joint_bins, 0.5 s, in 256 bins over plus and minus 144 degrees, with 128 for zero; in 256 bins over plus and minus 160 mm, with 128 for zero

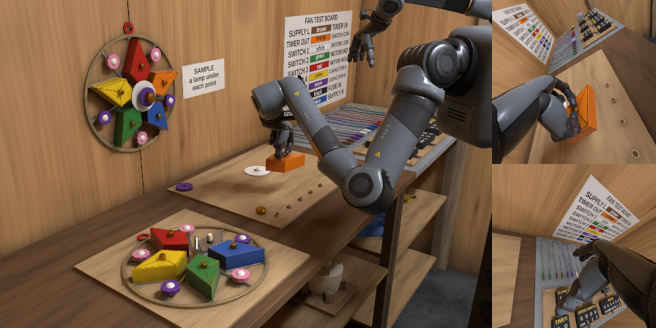R joints 97 38 -68 80 -112 82 -118, 605 54 343, 0 0 -100, 100 0 0, 96, tips 17 -13 122, 29 106 123, 6 107 125, -18 107 121. L joints -17 29 31 129 66 -92 -37, 387 415 124, 2 -1 -100, -80 60 -3, 2, tips 17 -32 107, 25 -56 109, 6 -45 63, -13 -42 57. Torso joints 675. Base. Camera -774 895 586, 89 -28 -36, -30 -95 0

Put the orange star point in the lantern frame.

128 128 128 128 128 128 128 255 128 128 128 128 128 128 128 128 128 128 128 128 120 124 142 127 130 129 128 0 128 128 128 128 128 128 128 128 128 128 128 128 128 128 128 128
